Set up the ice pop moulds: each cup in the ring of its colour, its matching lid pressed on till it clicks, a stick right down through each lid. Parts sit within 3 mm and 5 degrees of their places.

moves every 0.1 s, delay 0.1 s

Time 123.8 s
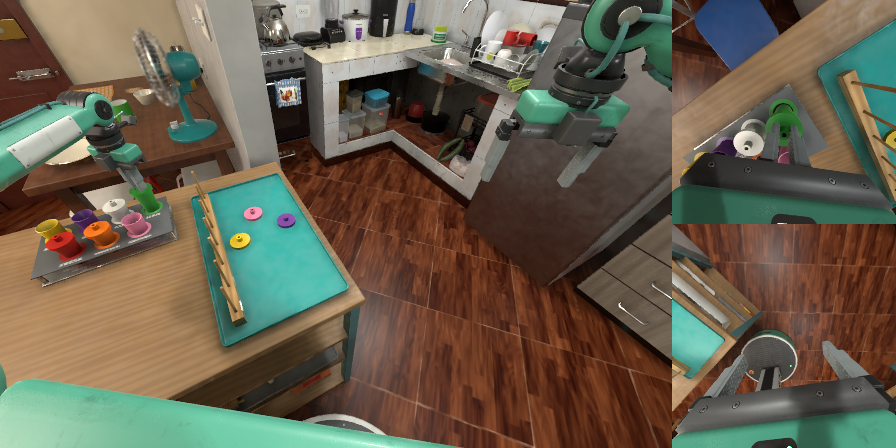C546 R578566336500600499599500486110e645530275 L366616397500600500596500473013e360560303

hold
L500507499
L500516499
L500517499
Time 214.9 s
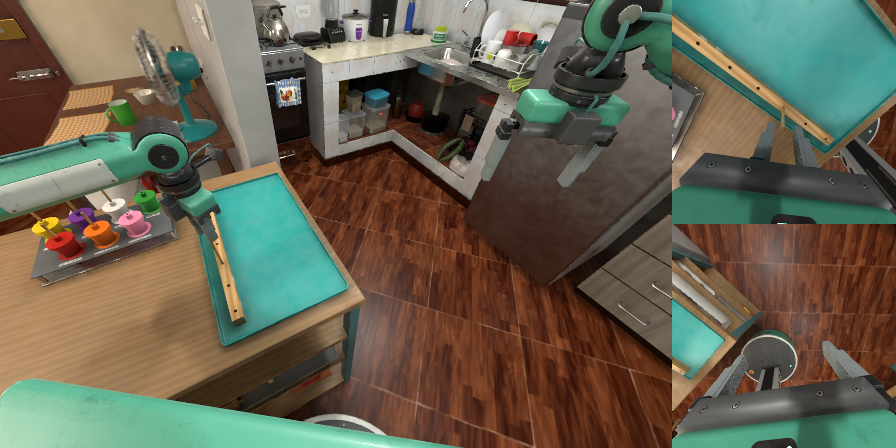C546 R578566337500600499599500486110e645529275 L432610346500600500582500442027e354558294

L500519499e500502501
L500512498
hold
hold
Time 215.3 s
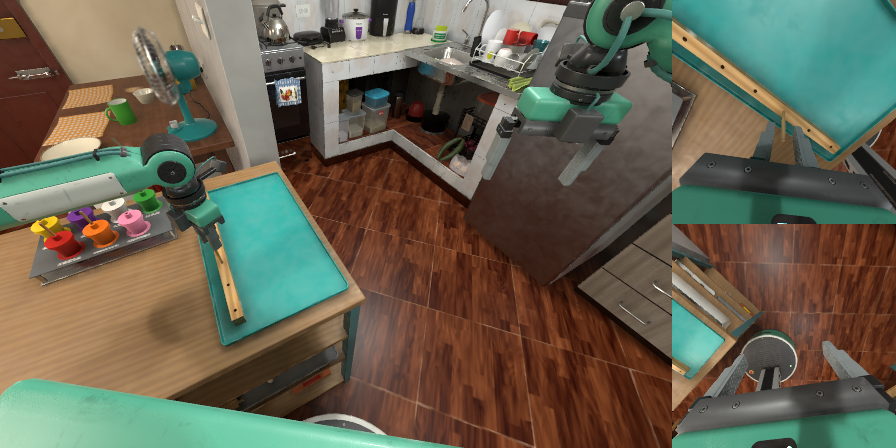C546 R578565337500600499599500486110e645529275 L432616346500600500582500442027e354558294

L500499499500501500473
hold
L500499500500500500500
hold
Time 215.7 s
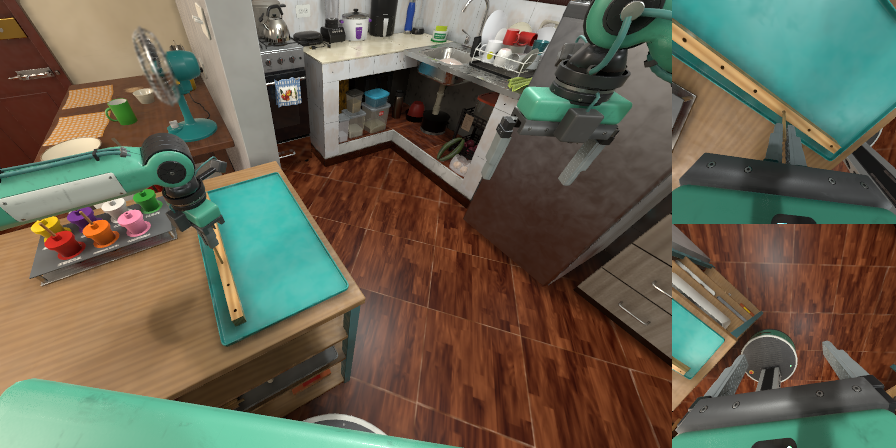C546 R578565337500600499599500486110e645529275 L432616346500600500581500442005e354559294

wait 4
L500499498
hold
hold
hold
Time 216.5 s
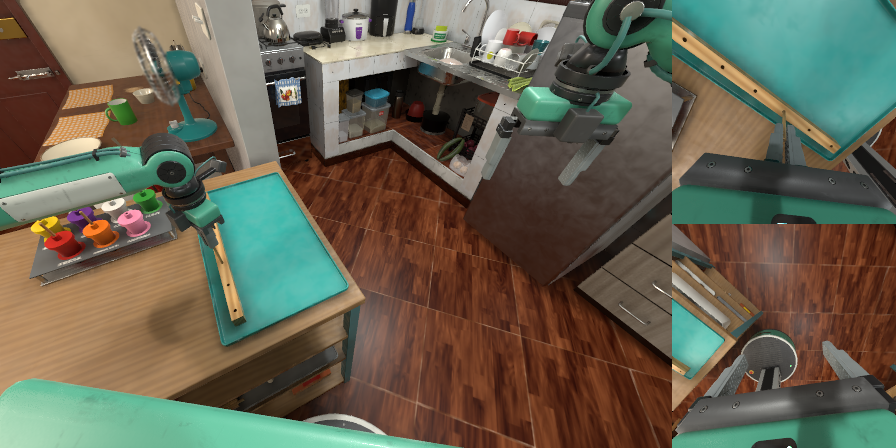C546 R578565337500600499599500486110e645529275 L432616345500600500581500442005e354559294

L500487499
L500473499
L497458500
L492451502
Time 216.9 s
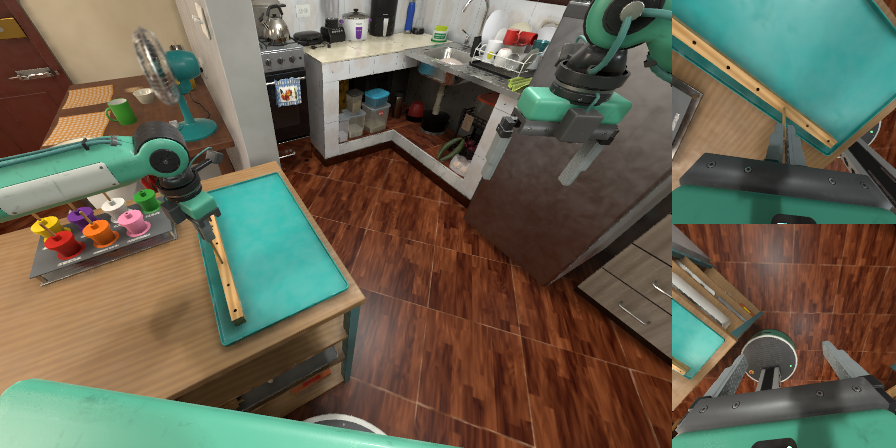C546 R578565337500600499599500486110e645529275 L431606346500600501581500442005e353556293

L479454508
L467461513
L457471517
L453477519e493493486
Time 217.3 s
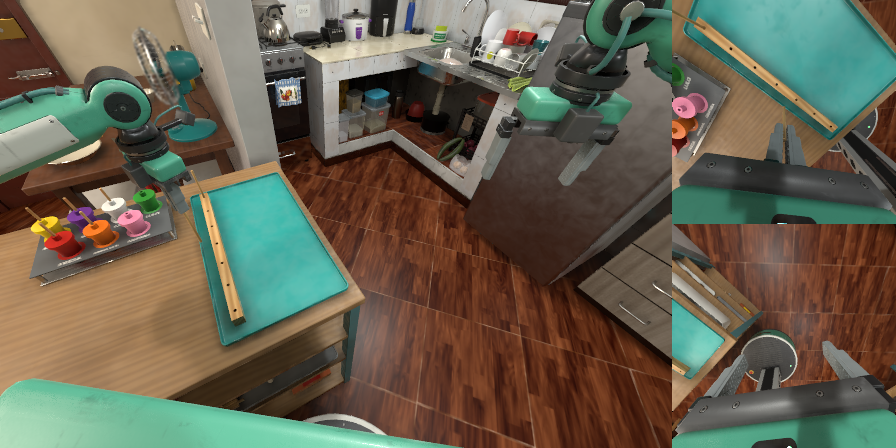C546 R578565337500600499599500486110e645529275 L419590351500600500581500442005e351553289

L451482520
L451484520
L450486520500500500500
L450487520
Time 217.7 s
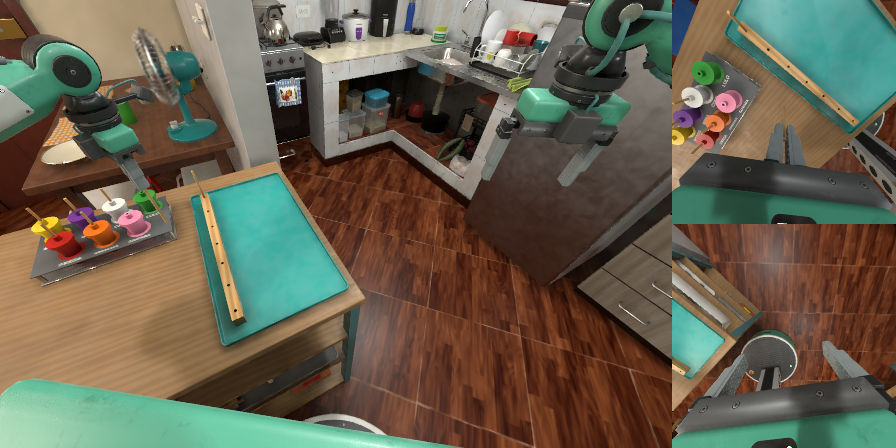C546 R578565337500600499599500486110e645529275 L401584359500600500581500442005e349552285

L450488520
L451488521
L450491521
L453495520e504495508
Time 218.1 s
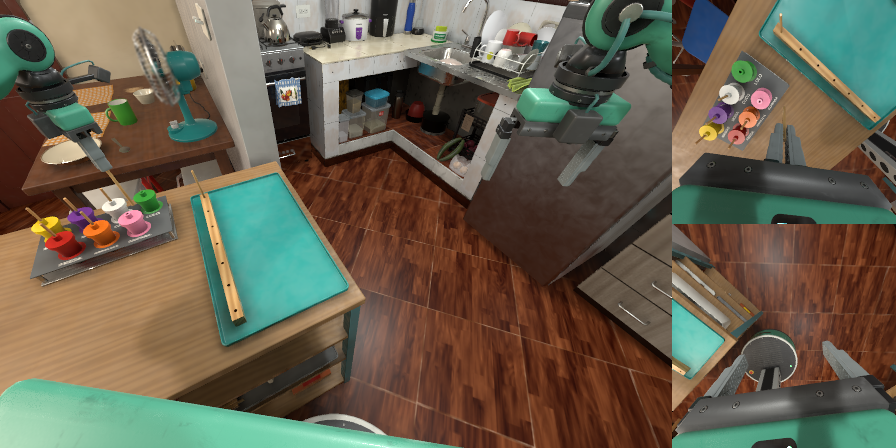C546 R578565337500600499599500486110e645529275 L379579369501600500581499442005e349552284

L466507514
L482517507
L494515502
hold
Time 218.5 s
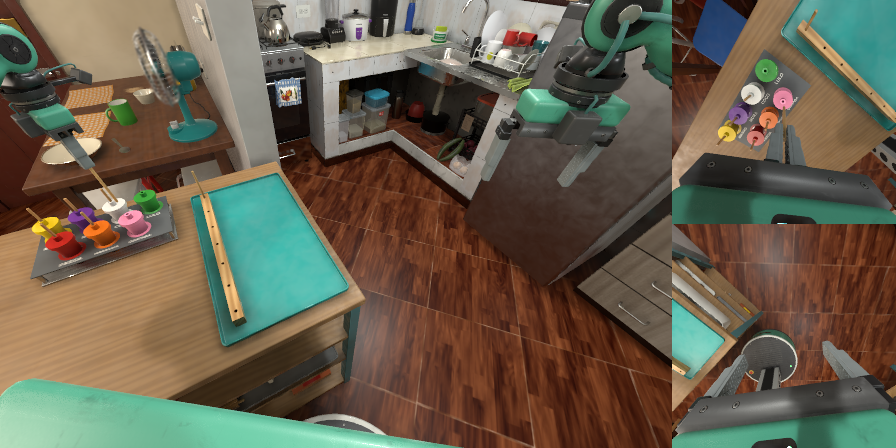C546 R578566337500600499599500486110e645529275 L367584374500600500581500442005e349552285

hold
hold
hold
L501508499
L501516499
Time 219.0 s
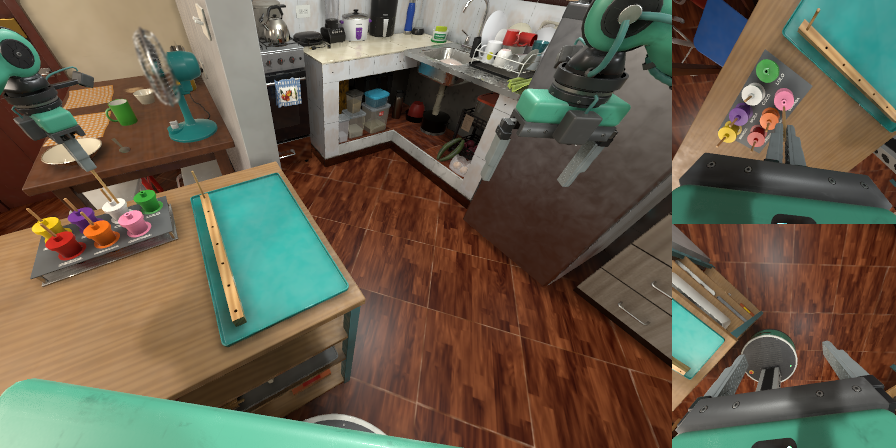C546 R578565337500600499599500486110e645529275 L367584374500600501581500442005e349552285

L500520499
L500518500
L501515500
L501511499
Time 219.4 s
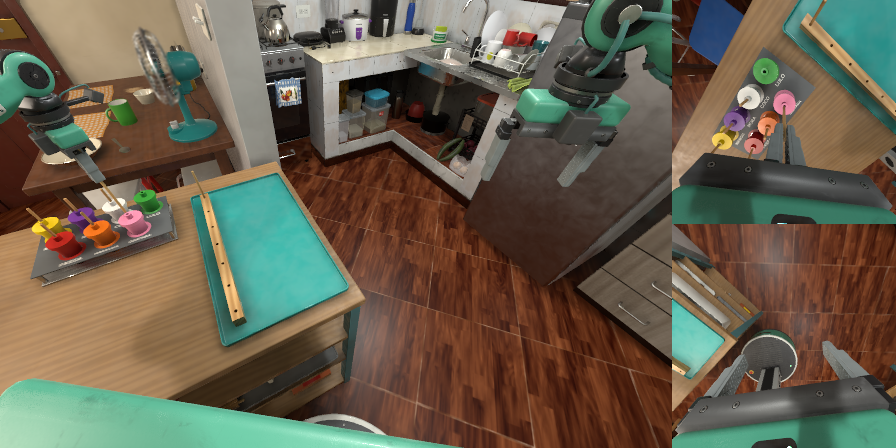C546 R578565337500600499599500486110e645529275 L367593374500600500581500442005e349554284

L501506499
hold
hold
hold
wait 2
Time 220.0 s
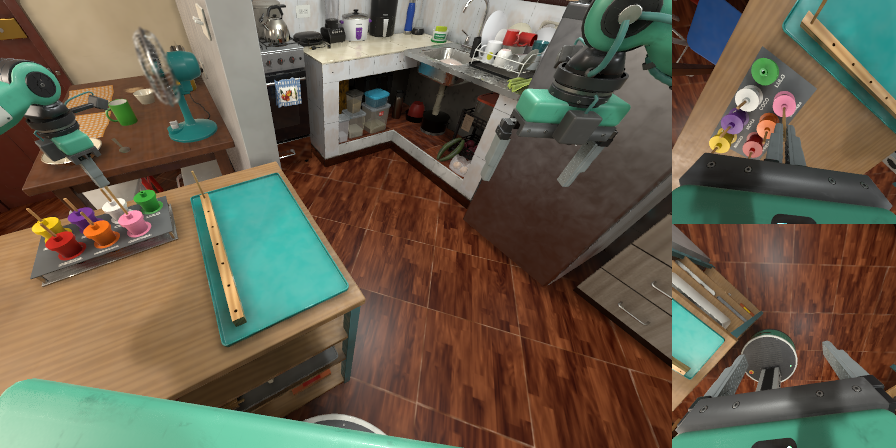C546 R578565337500600499599500486110e645529275 L367595374500600500581500442005e348555283

L501498499
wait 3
L501515499
L501531499
L501539499
L500537499
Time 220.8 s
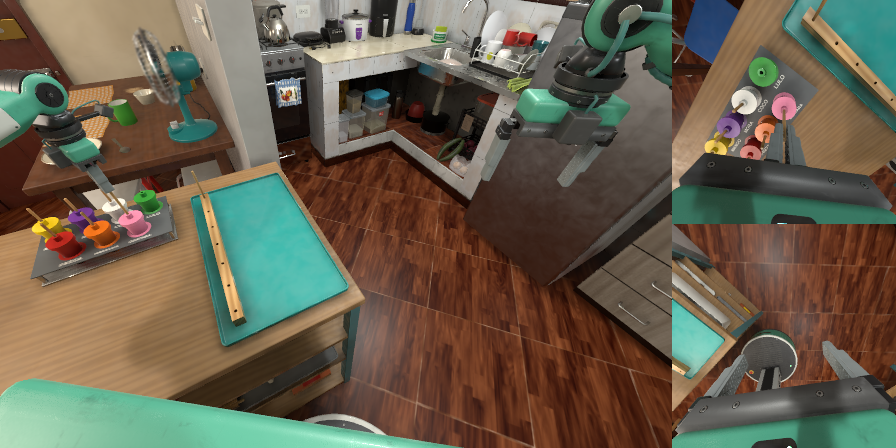C546 R578565337500600499599500486110e645529275 L367602375500600500581500442005e348556283

L500527498
L501515498
L501507499
L501504499500500500519
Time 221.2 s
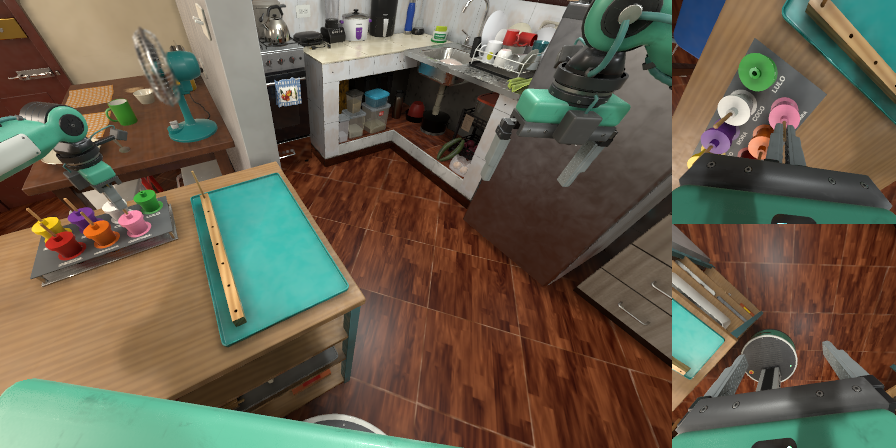C546 R578565337500600499599500486110e645529275 L367615374500600500581500442005e348559282

hold
hold
hold
hold
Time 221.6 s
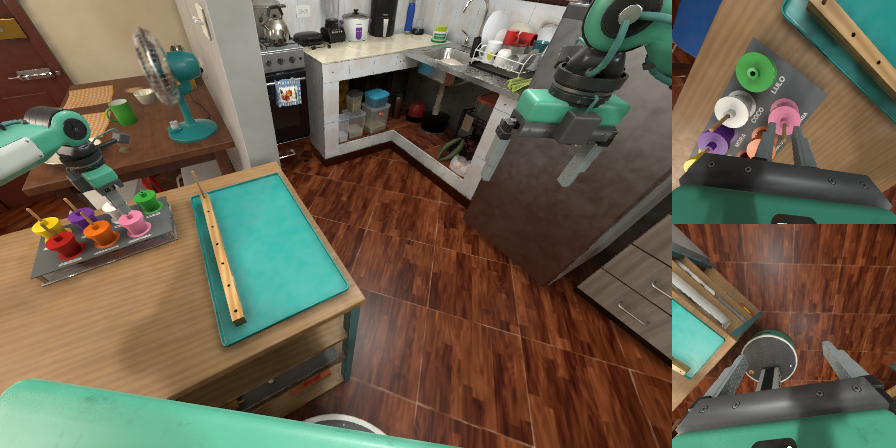C546 R578565337500600499599500486110e645529275 L367615374500600500581500442024e348559282

hold
L500487499
L501475500e501493504
L505461502e503491507
L510455507e507490514
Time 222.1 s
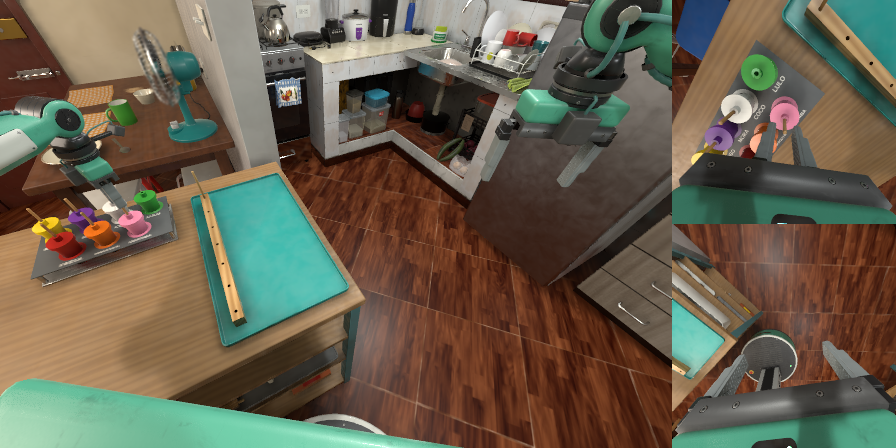C546 R578566337500600499599500486110e645529275 L367607375500600500581500442024e348557283

L520461519e514490527
L531474530
L537489536
L538499538
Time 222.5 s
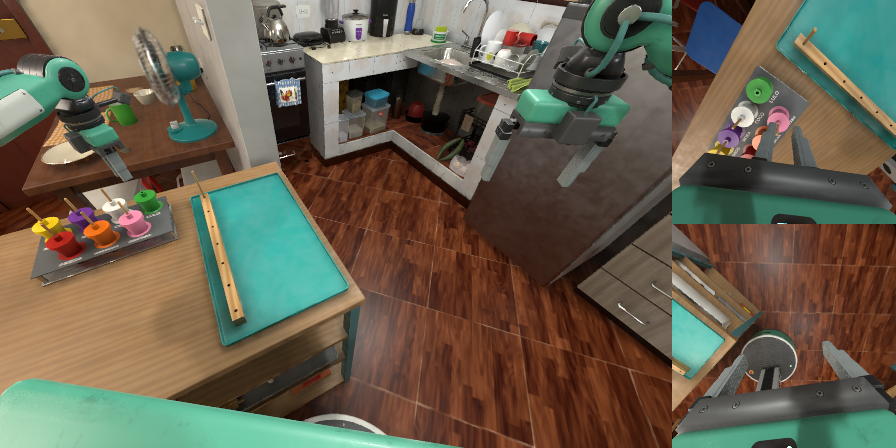C546 R578566337500600499599500486110e645529275 L376595384500600500581500442024e353554292

L538505537
L538507536501500500503
L536512535
L532517532
